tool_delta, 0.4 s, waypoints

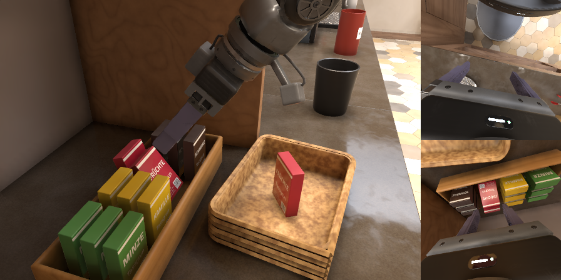R -53 257 448, -58 79 18, -30 0 -95, 62. L 624 170 -24, 0 100 0, 95 0 -31, 110. Camera 398, 0 52 85, 100 0 0

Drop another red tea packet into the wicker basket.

R496499526501499502508 L500501500
